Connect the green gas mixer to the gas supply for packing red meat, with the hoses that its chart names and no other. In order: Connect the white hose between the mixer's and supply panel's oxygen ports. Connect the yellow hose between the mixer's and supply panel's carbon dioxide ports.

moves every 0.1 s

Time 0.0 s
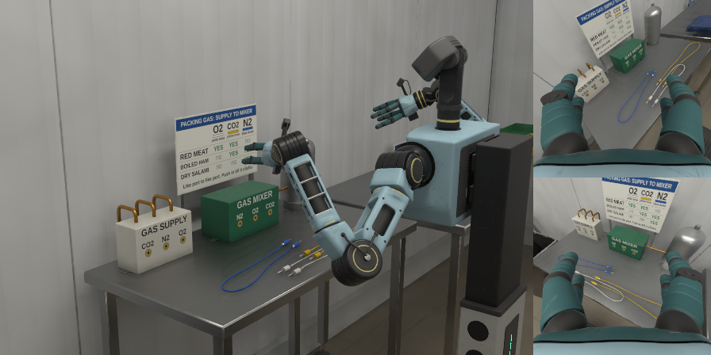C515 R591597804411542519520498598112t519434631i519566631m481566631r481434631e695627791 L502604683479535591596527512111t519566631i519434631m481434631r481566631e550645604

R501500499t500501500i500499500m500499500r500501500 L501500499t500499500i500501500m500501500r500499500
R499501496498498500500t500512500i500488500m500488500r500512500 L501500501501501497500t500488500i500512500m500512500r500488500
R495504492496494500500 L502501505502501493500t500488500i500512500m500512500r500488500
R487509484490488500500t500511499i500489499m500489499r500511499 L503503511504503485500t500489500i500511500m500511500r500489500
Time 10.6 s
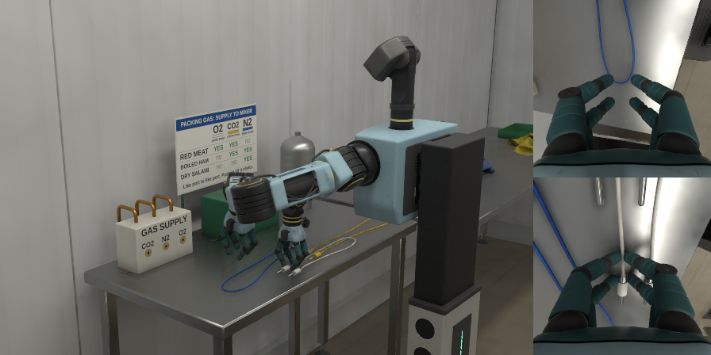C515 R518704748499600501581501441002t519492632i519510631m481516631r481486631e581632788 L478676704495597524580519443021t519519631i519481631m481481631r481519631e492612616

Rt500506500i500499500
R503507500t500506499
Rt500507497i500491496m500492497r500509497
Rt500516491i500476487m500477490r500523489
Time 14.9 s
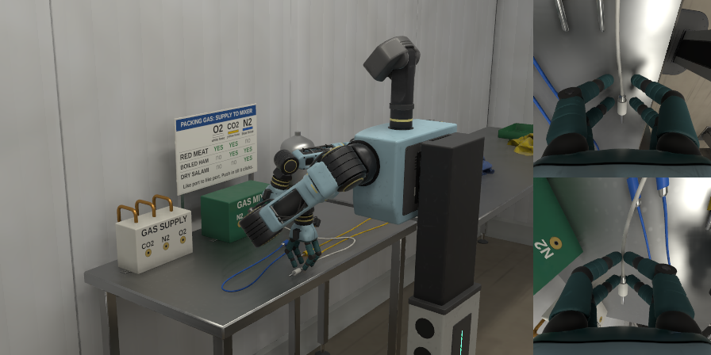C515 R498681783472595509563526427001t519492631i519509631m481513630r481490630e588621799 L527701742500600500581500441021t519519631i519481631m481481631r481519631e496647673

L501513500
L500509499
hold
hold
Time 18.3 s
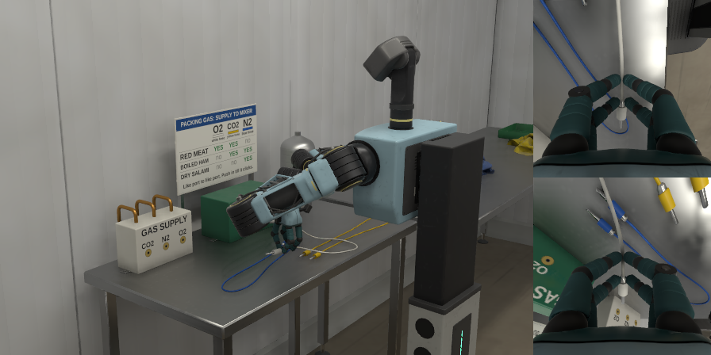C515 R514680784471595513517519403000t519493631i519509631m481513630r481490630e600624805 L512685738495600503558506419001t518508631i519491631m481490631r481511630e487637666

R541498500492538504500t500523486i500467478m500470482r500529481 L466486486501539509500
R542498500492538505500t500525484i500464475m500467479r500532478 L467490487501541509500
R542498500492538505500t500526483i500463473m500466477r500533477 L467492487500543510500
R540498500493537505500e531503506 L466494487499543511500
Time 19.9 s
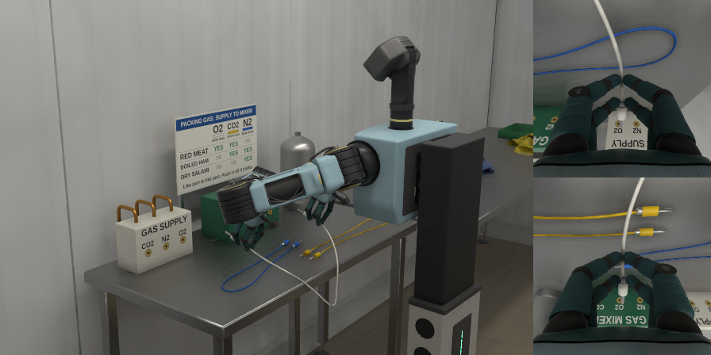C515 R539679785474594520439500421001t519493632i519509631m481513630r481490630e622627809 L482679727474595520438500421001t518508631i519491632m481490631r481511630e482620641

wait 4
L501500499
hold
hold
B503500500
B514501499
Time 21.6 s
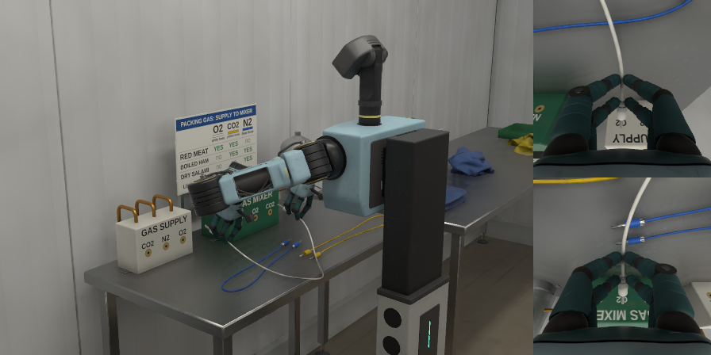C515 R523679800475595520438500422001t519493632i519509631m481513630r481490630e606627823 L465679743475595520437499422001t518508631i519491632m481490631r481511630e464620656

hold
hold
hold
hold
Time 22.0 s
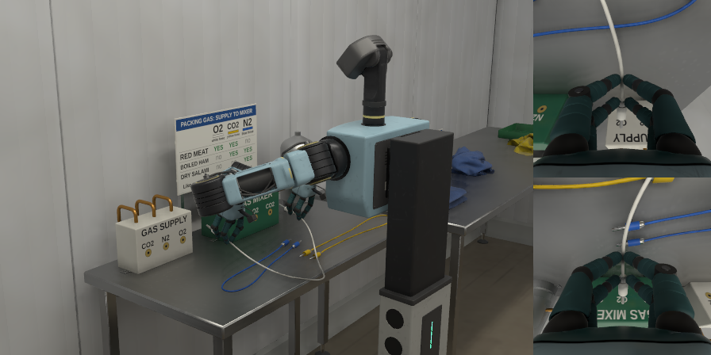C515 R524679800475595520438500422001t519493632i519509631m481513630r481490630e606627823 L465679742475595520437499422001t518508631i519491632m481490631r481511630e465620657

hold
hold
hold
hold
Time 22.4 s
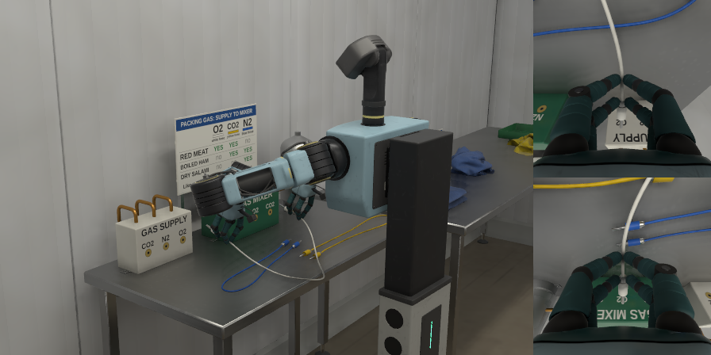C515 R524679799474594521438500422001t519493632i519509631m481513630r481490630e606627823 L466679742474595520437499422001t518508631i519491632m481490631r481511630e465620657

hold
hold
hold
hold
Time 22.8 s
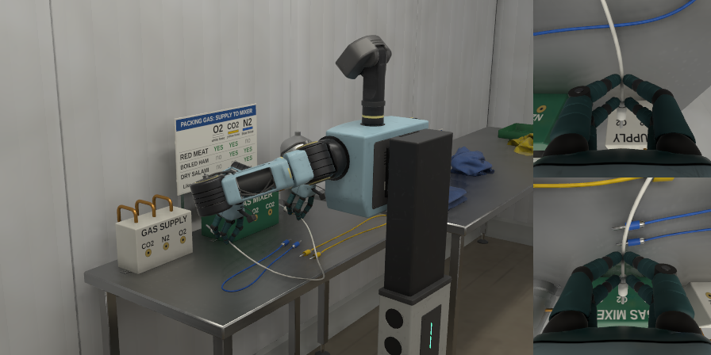C515 R524679800474594520438500422001t519493632i519509631m481513630r481490630e606627823 L465679742474595520437499422001t518508631i519491632m481490631r481511630e465620657

R499501502499500499500 L498501502499500499500
R495504505498500497500 L494504505498500497500
R488509511495500495500 L488509511496499495500
R482513516493500492500 L482513516494499492500
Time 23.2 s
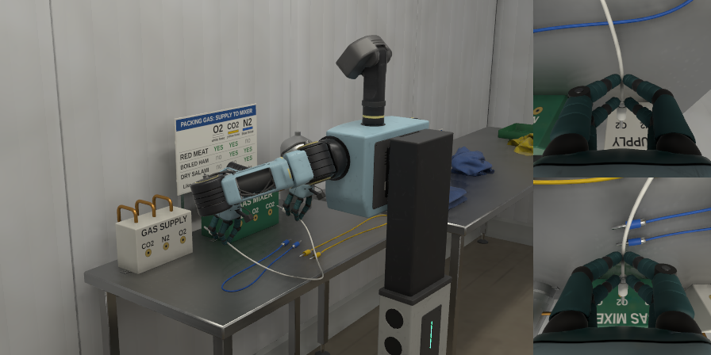C515 R522680801477596518438500422001t519493632i519509631m481513630r481490630e605628822 L464680744477596518437500422001t518508631i519491632m481490631r481511630e464621659

R476518522491500489500 L476518521492499489500
R472521525490499488500t500515492i500478489m500482492r500518491 L472521524490499487500
R472521525490499488500t500518490i500475486m500479489r500522488 L472521524490499488500
R475519523491500489500t500520489i500471483m500475487r500525486 L475519522491499489500
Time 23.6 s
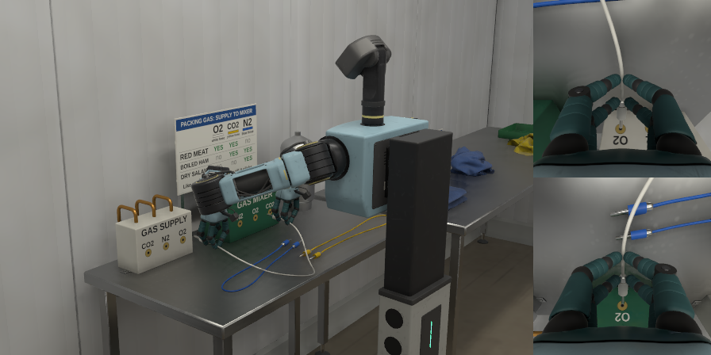C515 R514687808490599508438500421001t519493632i519509631m481513630r481490630e594629820 L455687751490599507438500421001t518508631i519491632m481490631r481511630e464624670

R481514518493500491500t500522487i500468480m500472484r500528483 L481514517494499492500
R487510512495500494500t500524485i500465477m500469481r500531480 L487509512496499494500
R493505506t500526483i500463473m500466478r500533477
L498501502499500499500
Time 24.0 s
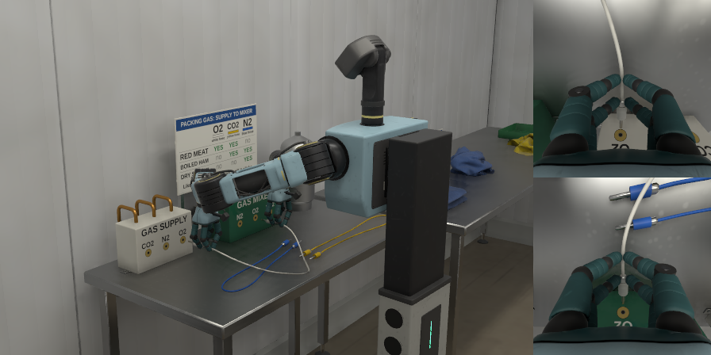C515 R508691813499600501438500421000t519493631i519509631m481512630r481491630e586630817 L450691756499600501439500421001t518508631i519491632m481490631r481511630e465625680

Rt500522487i500469480m500473484r500527483 L500500500
Rt500516492i500477488m500481491r500518490
Rt500514493i500480490m500485493r500515492
hold
R500499501i500480490m500484493 L500499501
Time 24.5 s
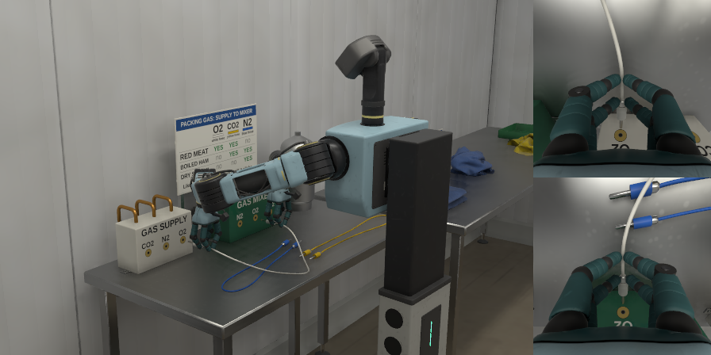C515 R508691813499600501438500421001t519492632i519509631m481513630r481490630e585630817 L450691756499600501439500421001t518508631i519491632m481490631r481511630e465625680

R498499502 L498499502
R495498504 L496498504
R493498506501499500500 L493498506
R491498508 L492499507
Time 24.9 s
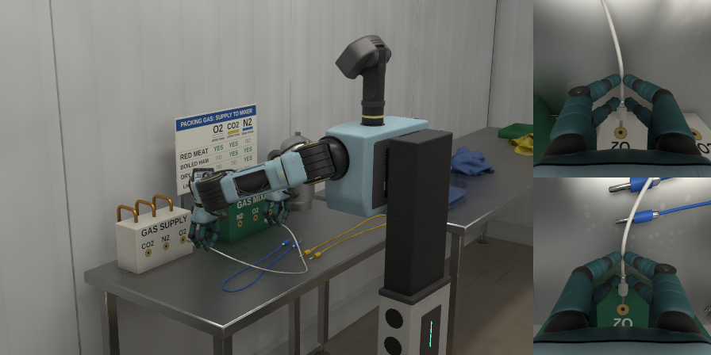C515 R506691815499600501438500421001t519492632i519509631m481513630r481490630e584629817 L448691757499600501439500421001t518508631i519491632m481490631r481511630e465625682

R491499508 L491499508
R491499508 L491499507
R491499507 L492499507
R492499507 L493499506
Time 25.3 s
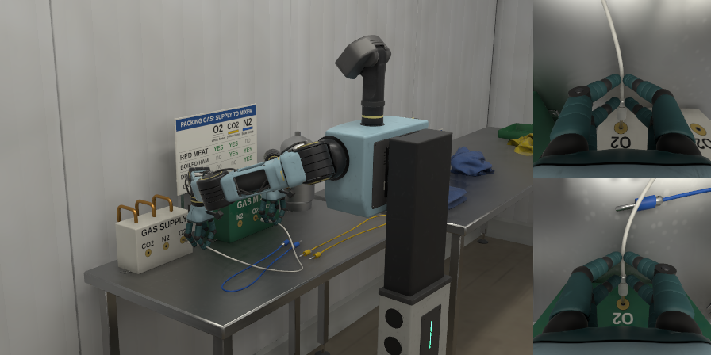C515 R503691817499600501439500421001t519492632i519509631m481513630r481490630e581629815 L445691760499600501439500421001t518508631i519491632m481490631r481511630e466625685

R493499505
R496499504 L498499502
hold
L500499500
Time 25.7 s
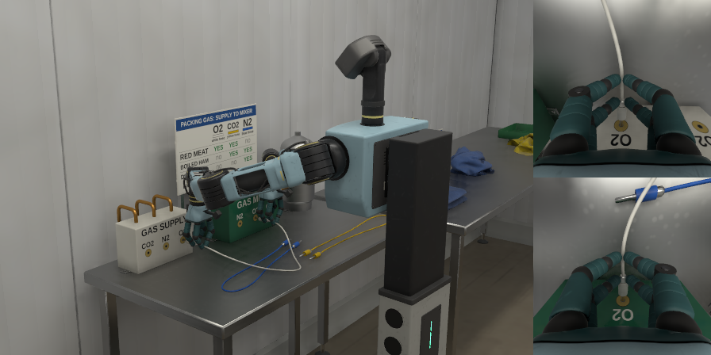C515 R501691819499600501439500421001t519492632i519509631m481513630r481490630e579628814 L444691761499600501439500421001t518508631i519491632m481490631r481511630e466625687

hold
hold
hold
R499500501t500518491i500475486m500478489r500521489 L499499501
R497500503t500520489i500471483m500475486r500525486 L498500502
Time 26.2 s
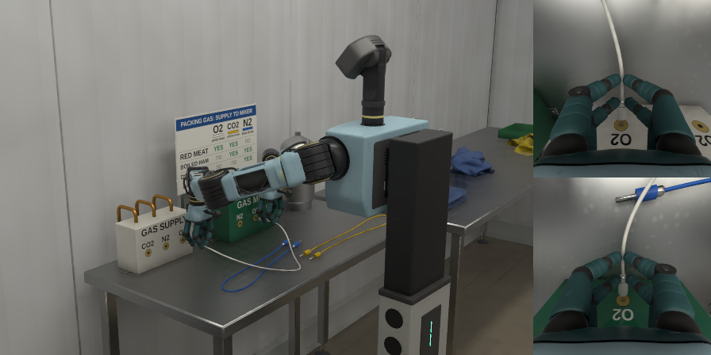C515 R501691819499600502439501421000t519493632i519509631m481513630r481490630e578628814 L443691761498600501439500421001t518508631i519491632m481490631r481511630e466625687

R494500505t500522487i500468480m500472484r500528483 L495500505
R492500508t500524485i500465477m500469481r500531480 L492501507
R489500509t500527483i500463473m500466478r500533477 L490501509
R488501510 L488501510
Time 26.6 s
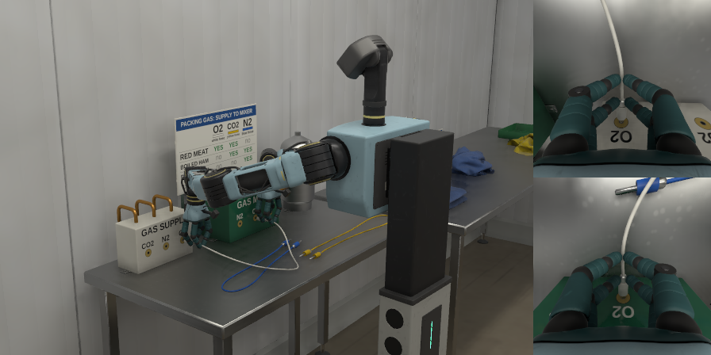C515 R499691820499600501439501421000t519493631i519509631m481512630r481491630e576628813 L441691762499600501439500421001t518508631i519491632m481490631r481511630e467625690

R487501511 L489501510
R486501512 L487501510
R485502513 L486503511
L487503510
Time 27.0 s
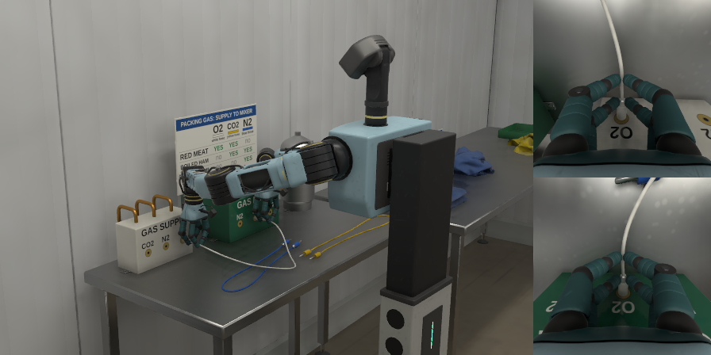C515 R497691822500600501439501421000t519493631i519509631m481512630r481491630e572627810 L439691764499600501439500421001t518508631i519491632m481490631r481511630e469625695

R491502507
hold
hold
R492502508
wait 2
R493501507 L495502504
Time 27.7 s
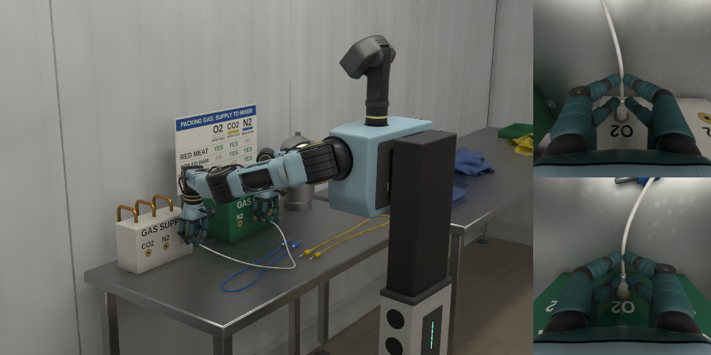C515 R497691822499600501439501421000t519493631i519509631m481512630r481491630e571627810 L439691764498600501439500421001t518508631i519491632m481490631r481511630e469625696

R495501505 L497501502
R498500503 L499500500
R501499500 L501500499
R501499500 L502499498
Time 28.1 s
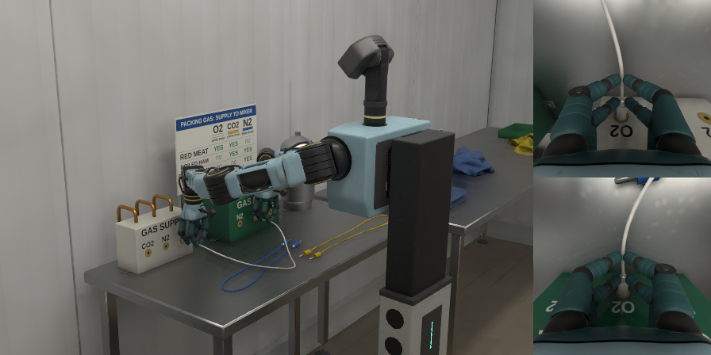C515 R497691822499600501439501421000t519493631i519509631m481512630r481491630e573627811 L439691764498600501439500421001t518508631i519491632m481490631r481511630e468625694

R502499499
hold
hold
hold
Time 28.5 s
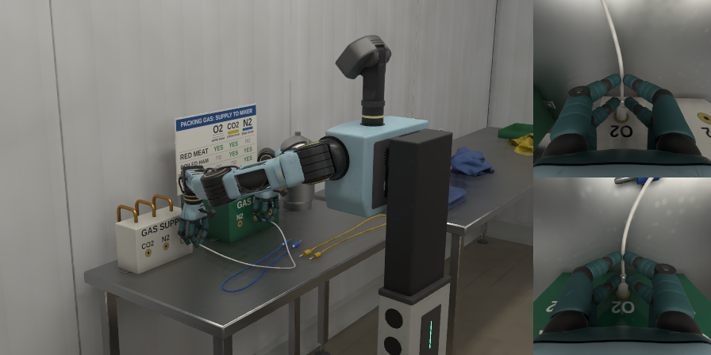C515 R497691822499600502439501421000t519493631i519509631m481512630r481491630e574627812 L439691764498600501439500421001t518508631i519491632m481490631r481511630e468625693

hold
Rt500524485i500466476m500469480r500530480
Rt500519489i500473484m500477487r500522487
R502499499t500514493i500481490m500485493r500515493 L502499498
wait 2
Ri500480490
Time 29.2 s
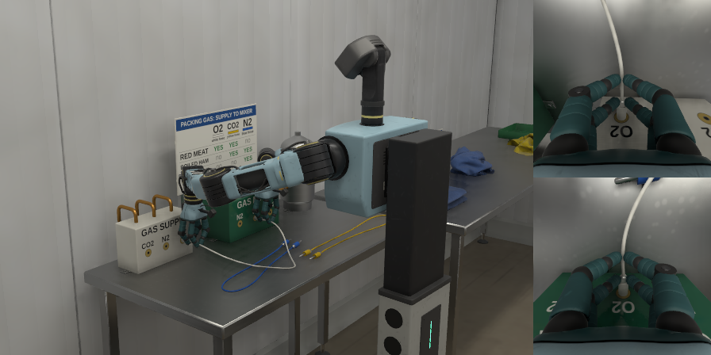C515 R497691822499600502439501421001t519492631i519509631m481513630r481491630e575627812 L439691764498600501439500421001t518508631i519491632m481490631r481511630e467625692

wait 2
Rt500512494i500483491m500486493r500513493 Lt500476485i500535475m500532478r500468479
Rt500503497i500493496m500493497r500504497 Lt500489493i500519488m500518490r500482490
Rt500492499i500505499m500503500r500494500 Lt500505499i500498498m500499499r500501499
Rt500489500i500510500m500506501r500491501 Lt500510500i500490500m500492501r500508501
Rt500489501i500511501m500506501r500491502 Lt500512501i500488501m500492501r500509501
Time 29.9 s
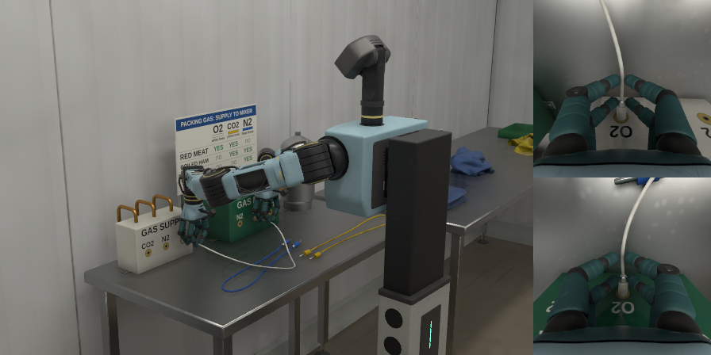C515 R498691822499600502439501421011t519486631i519513630m481516630r481486630e575628812 L439691764498600501439500421008t518513630i519489630m481486631r481514630e467625692

R502499499t500494501i500507501 L502499499t500508501m500493500
Rt500499500m500502500r500497500 Lt500502500i500496500m500497500r500503500
hold
Li500501500
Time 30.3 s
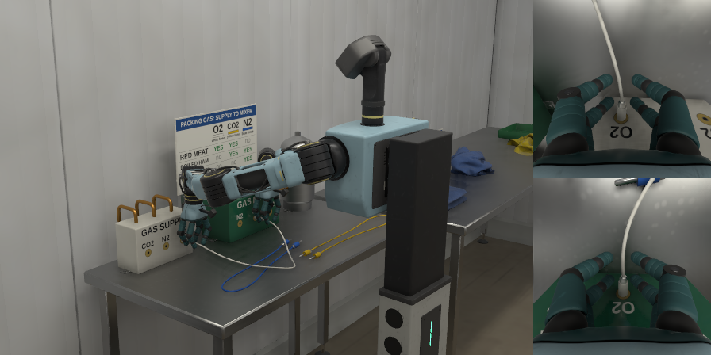C515 R498691822499600502439501421022t519481631i519519631m481520631r481480631e575628812 L439691764498600501439500421023t518520631i519480631m481480631r481520631e467625692

hold
R501498499r500501500 L502498499
R501496499 L502496499
R502491499 L502492498500499500500
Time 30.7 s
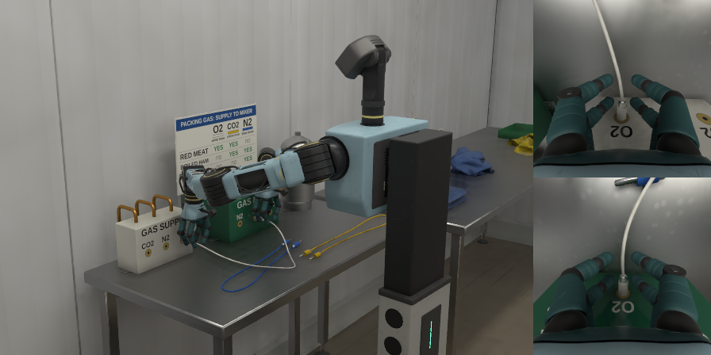C515 R498690822499600502439501421022t519481631i519519631m481520631r481481631e575627812 L440690764498600501439500421022t518520631i519481631m481480631r481520631e467625692

R504485498500499500500 L503486497
R507478494500495501500 L506478495501495499500e495490490
R511471490501490502500e513489512 L511470491502490499500
R516469483501483503500 L518468487504482499500
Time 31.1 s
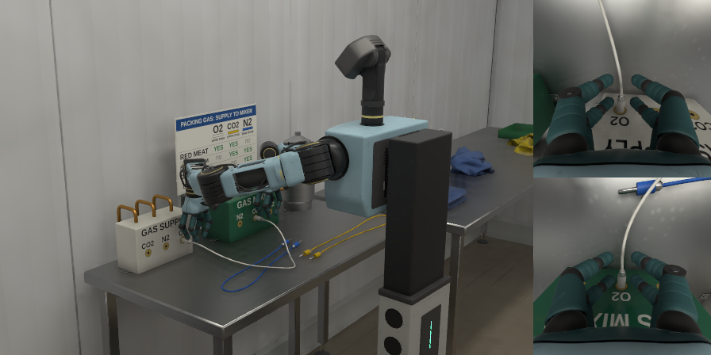C515 R500683820497600502444500417022t519481631i519519631m481520631r481481631e577626815 L441683762499600502445501417022t518520631i519481631m481480631r481520631e466622689

R520472475502475503500 L524471482505475498500
R522479466503467504500 L528477478506468497500
R522488459505462504500 L531486477507462495500
R521496454506458504500 L532493477508459494500
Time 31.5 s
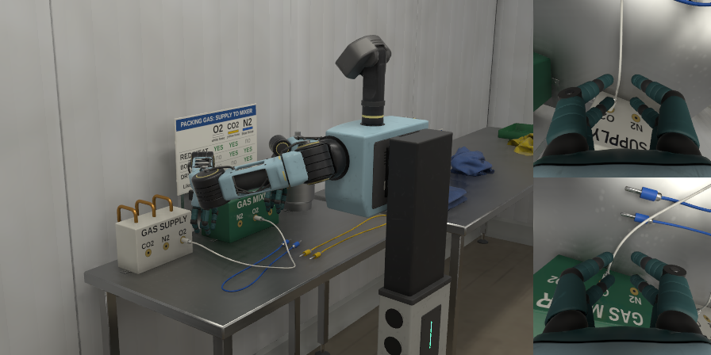C515 R505677811492600504471502404022t519481631i519519631m481520631r481481631e586624819 L449677757499600508471508404022t518520631i519481631m481480631r481520631e463621677

R519501452506457504500m500499500 L533498477508457494500
R519504450506456504500 L533500477508457493500
R519505449507456504500 L533501477508457492500
R519506449508456504500 L533501477508457491500e505501464
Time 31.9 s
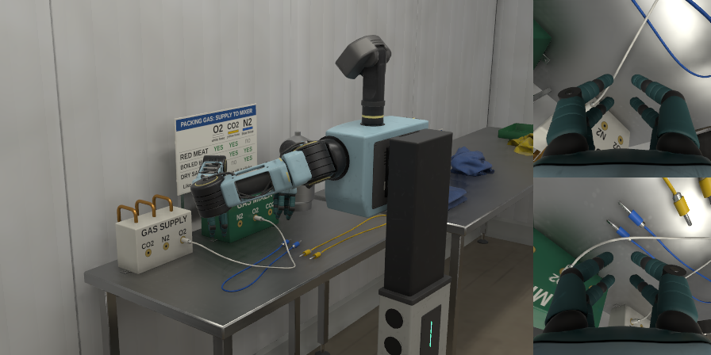C515 R511678796485599506518509402022t519481631i519519631m481519631r481481631e591625821 L459676750500598517519517403022t518519631i519481631m481480631r481520631e464623664

R519506449509456504500 L533501477508457490500e506499465
R518505451510457504500 L533501478508458489500e507498466
R518505452510459504500 L533502479507459488500e507496468
R516504457509463503500 L529501481507463489500
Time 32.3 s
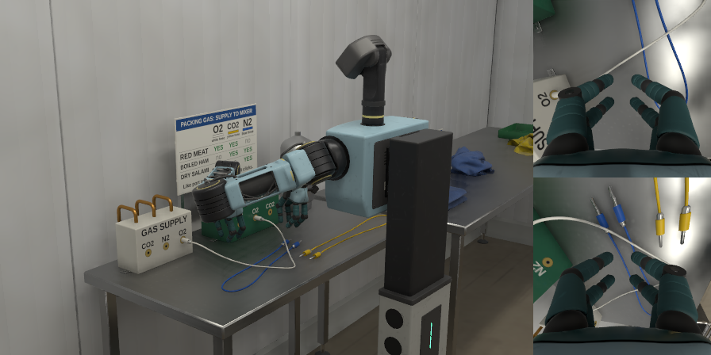C515 R517680778476597508564523427022t519481631i519519631m481519631r481481631e591625821 L471677743500596527567520429022t518519631i519481631m481480631r481520631e466622652

R514503464507469502500 L525501484506469491500
R511502474505477502500 L518500488504477493500
R507501483503486501500 L512500492502485495500
R504501491502493501500 L507500496
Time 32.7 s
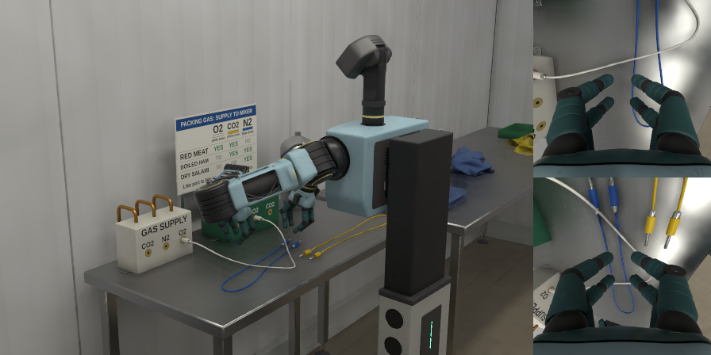C515 R520680770472596508580528447022t519481631i519519631m481519631r481481631e590626820 L476677739499595532584518449022t518519631i519481631m481480631r481520631e468621646

hold
R502500499500499500500
hold
hold
L501499500
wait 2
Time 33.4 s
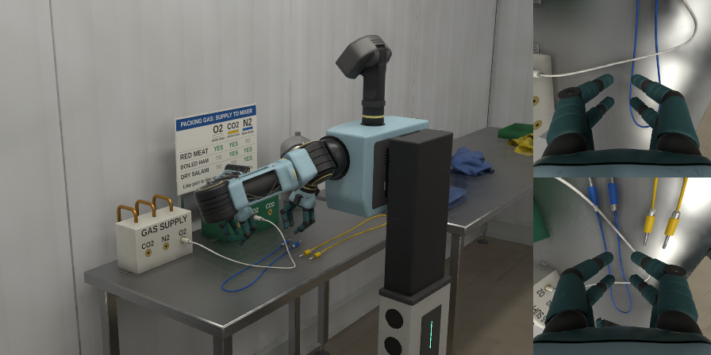C515 R520680769471596507581528448022t519481631i519519631m481519631r481481631e589626820 L477677739500595532585517450022t518519631i519481631m481480631r481520631e468621645

R500500500 L500499501
R500500501
hold
hold
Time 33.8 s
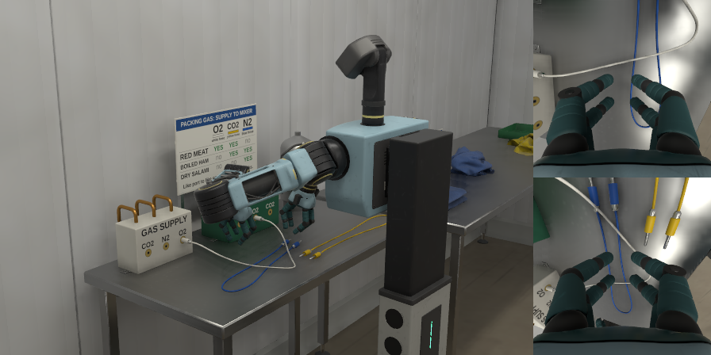C515 R520681770471596507581528448022t519481631i519519631m481519631r481481631e589626820 L476677739500595532585517450022t518519631i519481631m481480631r481520631e468621646

hold
hold
B496498497
B486494488
B474489478
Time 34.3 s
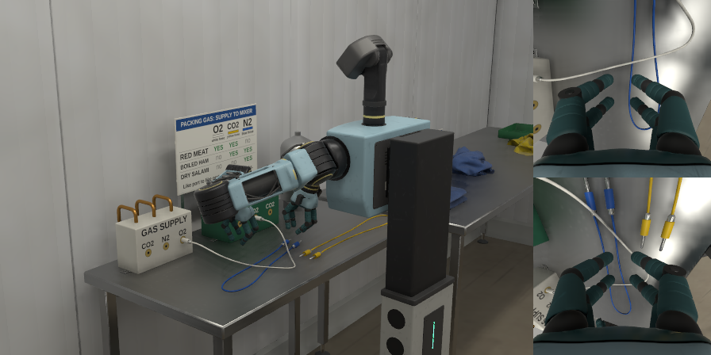C515 R524681770472596508580528446022t519481631i519519631m481519631r481481631e593626819 L480678740501595531584516448022t518519631i519481631m481480631r481520631e470621646

B470487475
B478490481
hold
hold
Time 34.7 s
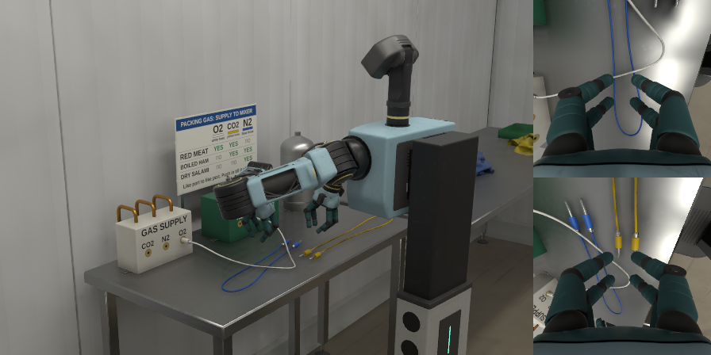C515 R539680769471595509577529443022t519481631i519519631m481519631r481481631e609626815 L493676742501595532581518444022t518519631i519481631m481480631r481520631e477621650

hold
hold
hold
L507496498501500501500
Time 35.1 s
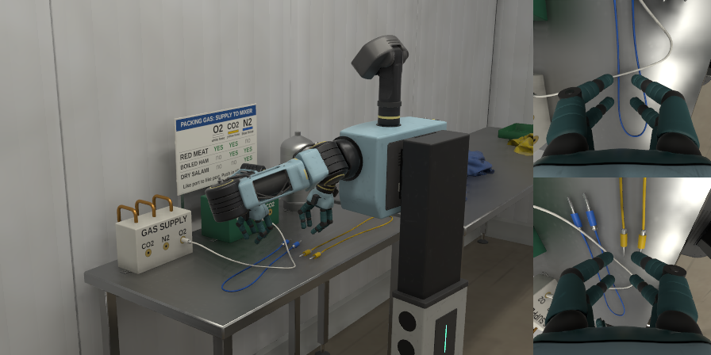C515 R535681770472596509577528443022t519481631i519519631m481519631r481481631e608626815 L489678742502595531581517444022t518519631i519481631m481480631r481520631e476621649

R504499499
hold
hold
hold
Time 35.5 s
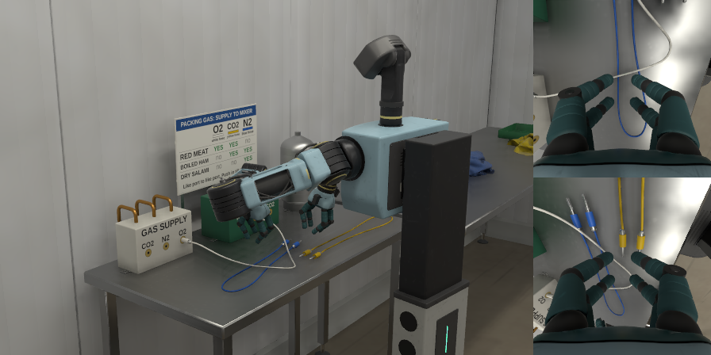C515 R536681770472596509577528443022t519481631i519519631m481519631r481481631e608626815 L490677742502595532581517445022t518519631i519481631m481480631r481520631e476621649

hold
hold
hold
R501503503499500498500
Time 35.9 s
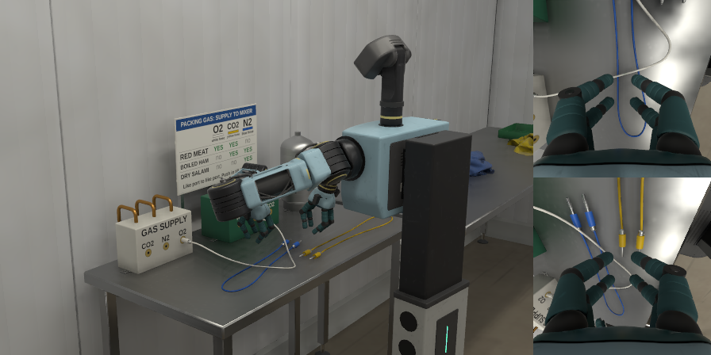C515 R536681769472596509577528443022t519481631i519519631m481519631r481481631e608626815 L490677742502595532581517445022t518519631i519481631m481480631r481520631e476621649

R501508507498500496500
R501517513497501492500
R502524518496501488500
R502531523495501485500
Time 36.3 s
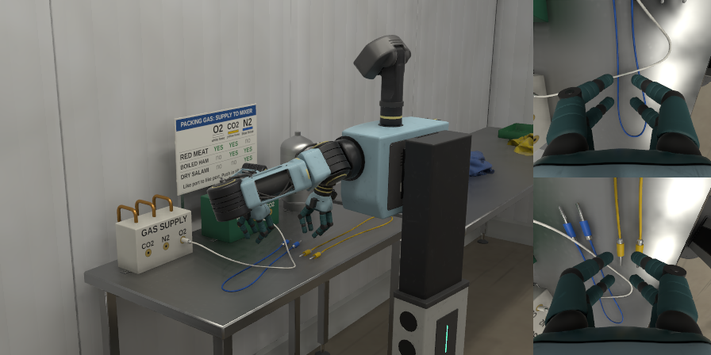C515 R536685773479598507579521442022t519481631i519519631m481519631r481481631e608626815 L490677742502595532581517445022t518519631i519481631m481480631r481520631e476621649

R502535525494501483500
R502535523495501485500
R502533518496501488500
R502528512
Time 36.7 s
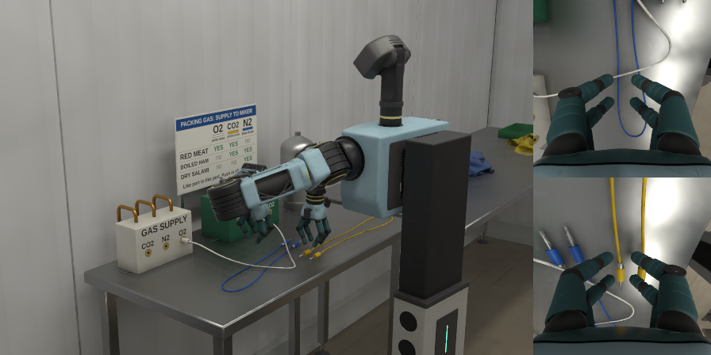C515 R537698781498600500580502440022t519481631i519519631m481519631r481481631e606629813 L490677742502595532581517445022t518519631i519481631m481480631r481520631e476621649

R501524506499500497500
R501519502500500499500
R501516501
R501511500
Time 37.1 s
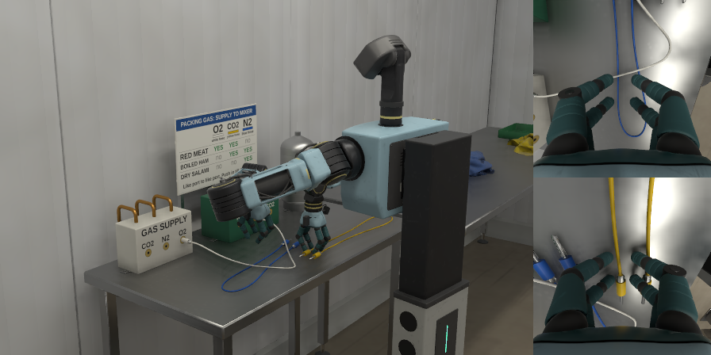C515 R537704782500600500580500440022t519481631i519520631m481519631r481481631e605631812 L490677742502595532581517445022t518519631i519481631m481480631r481520631e476621649

R501507500
Ri500499500
Rm500501500
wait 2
Rt500504500i500496500m500496500r500504500
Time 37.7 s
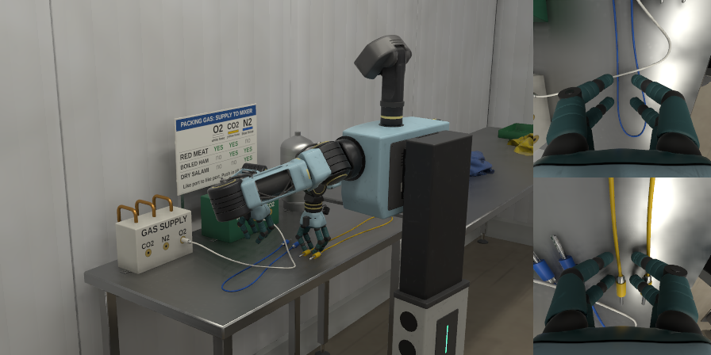C515 R537704782500600500580500440022t519481631i519520631m481519631r481481631e605632812 L490677742502595532581517445022t518519631i519481631m481480631r481520631e476621649

hold
Rt500505500
Rt500504500i500496500m500496500r500504500
Rt500504500i500496500
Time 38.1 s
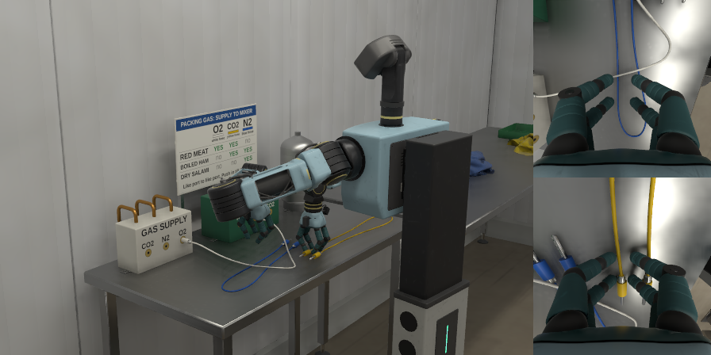C515 R536704782500600501580500440016t519485631i519517631m481515630r481485631e605632812 L490677742502595532581517445022t518519631i519481631m481480631r481520631e476621649

Rt500504500i500501500m500496500r500504500
Rt500504500
Rt500504500m500501500r500499500
Rt500504500
